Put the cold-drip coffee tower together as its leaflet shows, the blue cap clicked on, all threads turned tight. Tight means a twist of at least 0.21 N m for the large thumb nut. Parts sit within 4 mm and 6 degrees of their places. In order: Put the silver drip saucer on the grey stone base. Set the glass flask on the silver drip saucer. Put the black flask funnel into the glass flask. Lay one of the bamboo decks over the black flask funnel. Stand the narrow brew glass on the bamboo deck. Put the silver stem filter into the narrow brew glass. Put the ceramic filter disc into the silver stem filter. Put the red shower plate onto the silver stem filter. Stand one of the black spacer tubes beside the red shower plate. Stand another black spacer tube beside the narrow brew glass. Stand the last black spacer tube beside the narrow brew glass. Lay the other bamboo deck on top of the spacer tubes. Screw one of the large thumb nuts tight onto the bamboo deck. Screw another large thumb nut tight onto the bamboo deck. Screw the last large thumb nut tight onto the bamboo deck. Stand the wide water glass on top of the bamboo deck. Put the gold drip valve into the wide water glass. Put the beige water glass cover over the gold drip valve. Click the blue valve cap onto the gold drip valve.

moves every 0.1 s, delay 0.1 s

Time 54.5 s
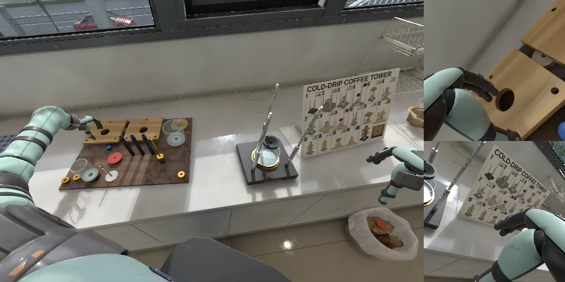C550 R589586288500600499539501592081t513490603i518589604m503590605e634546214 L368636377500600500502500400056t513495605i518426605m504426605e385584284 E522545

L500514499
L500514499
L501512499500499500500
L501509499
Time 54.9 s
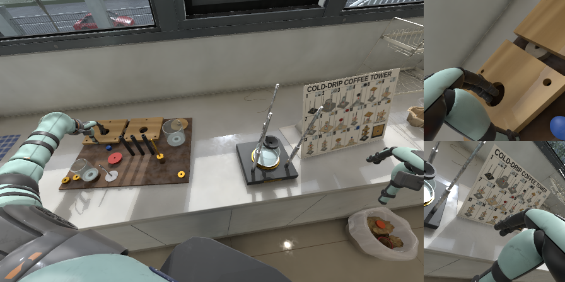C550 R589586288500600499539501592081t513490603i518589604m503590605e634546214 L368643377500600500502500400056t513495605i518426605m504426605e388587285 E522545

L500507498
L500503499
hold
L501498499
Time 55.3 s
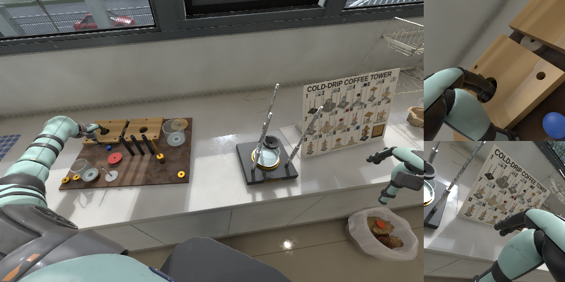C550 R589586288500600499539501592081t513490603i518589604m503590605e634546214 L368647377500600500502500400056t513495605i518426605m504426605e389589286 E522545

hold
Lt500498500i500502500m500503500
Lt500496500i500504500m500505500
Li500504500
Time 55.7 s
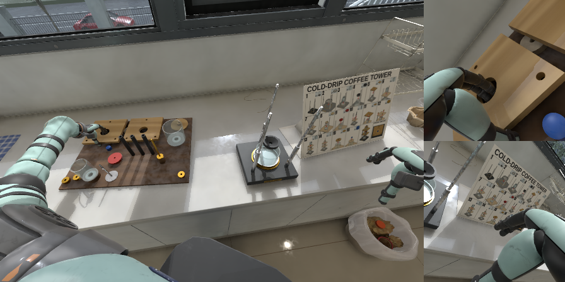C550 R589586288500600499539501592081t513490603i518589604m503590605e634546214 L368647377500600500502500400054t513494605i518427605m504428605e389589286 E522545

Lt500496500i500504500m500505500
Lt500496500i500505500m500505500
Lt500496500i500505500m500505500
Lt500501500i500505500m500505500
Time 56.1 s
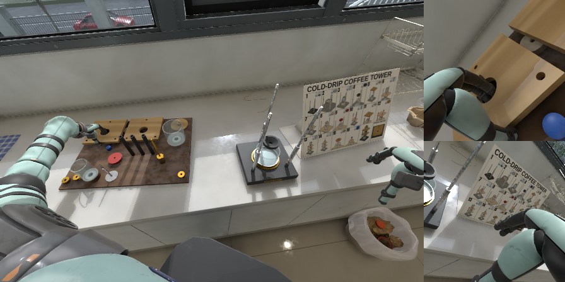C550 R589586288500600499539501592081t513490603i518589604m503590605e634546214 L368647377500600500502500400044t513490605i518433605m504434605e389589286 E522545

Li500505500m500499500
Lt500496500i500503500m500501500
Lt501484498i500507499m500503499
Lt502474495i499513497m500508498
Lt502473494i499516496m500508498
Lt502473493i499518495m500510497
hold
Lm500510498
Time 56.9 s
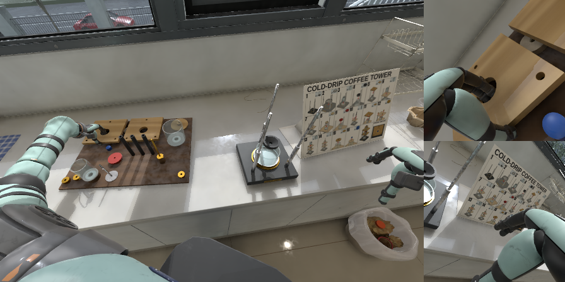C550 R589586288500600499539501592081t513490603i518589604m503590605e634546214 L368647377500600500502500400039t513488604i517437605m503436605e389589286 E522545

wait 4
L501497498
hold
L501497499
L501497499
hold
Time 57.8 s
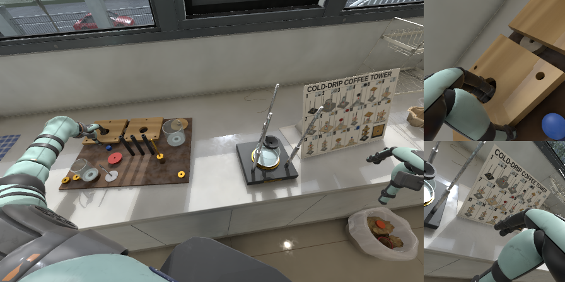C550 R589586287500600499539501592081t513490603i518589604m503590605e634546214 L368646377500600500502500400039t513488604i517437605m503436605e389589286 E522545

hold
L501488499
L502477498
L507469497501496500500
L515463495501492500500
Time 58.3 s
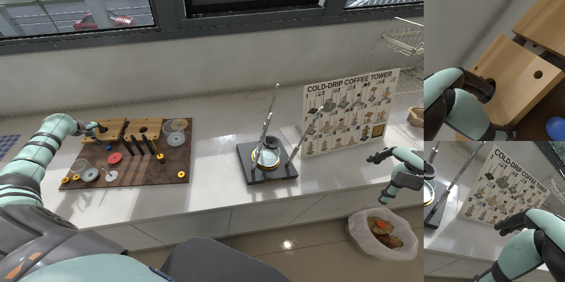C551 R589586287500600499539501592081t513490603i518589604m503590605e634546213 L369642377500600499502499400039t513488604i517437605m503436605e387587284 E522545

L525461493500488500500
L533461491500484500500e487480488
L536463491500482499500
L537464491500482499500
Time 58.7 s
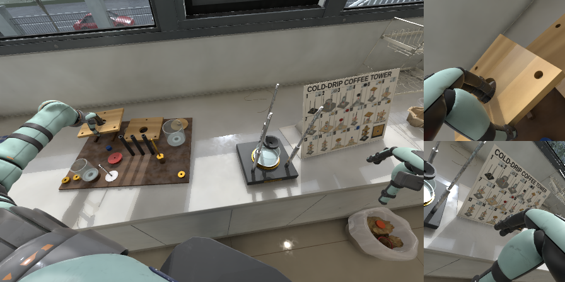C550 R589586287500600499539501592081t513490603i518589604m503590605e634546214 L378626375499600500521500402039t513488604i517437605m503436605e380578278 E522545

L536464491500482499500
L535465491499482499500
L536465491499482500500
L537464491500482500500
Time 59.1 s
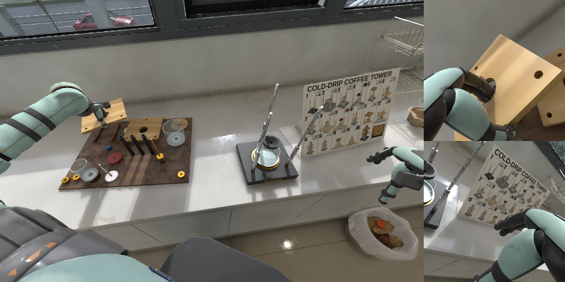C551 R589586287500600499539501592081t513490603i518589604m503590605e634546214 L394612371500600500547500412039t513488604i517437605m503436605e379569280 E522545

L536463491500482500500
L537463490499482500500
L538463490499482500500t501473494
L538464490500483500500
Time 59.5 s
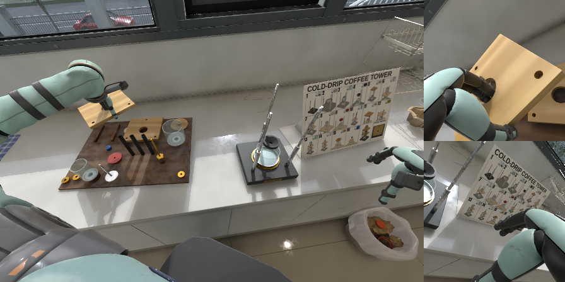C551 R589586287500600499539501592081t513490603i518589604m503590605e634546214 L410597367500600500569500428039t513488604i517437605m503436605e382554289 E522545

L540466489500486499500
L542469489500489500500
L536475491500494500500
Re500500500 L528482494500497500500e516486517
